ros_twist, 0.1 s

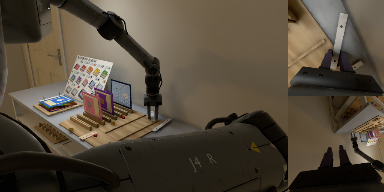R 457 -208 247, 37 79 -50, -91 42 0, 23. L 498 490 22, 1 3 -100, 97 -23 1, 29. Base. Camera 161 -611 555, 24 91 -34, 97 -26 -1

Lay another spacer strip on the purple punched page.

right_twist: {linear: {x: 0.000, y: 0.000, z: 0.000}, angular: {x: 0.00, y: 0.00, z: 0.00}}
right_gripper: {position: 0.023}
left_twist: {linear: {x: -0.003, y: 0.006, z: 0.004}, angular: {x: 0.00, y: 0.00, z: 0.00}}
left_gripper: {position: 0.029}
cmd_vel: {linear: {x: 0.000, y: 0.000}, angular: {z: 0.00}}
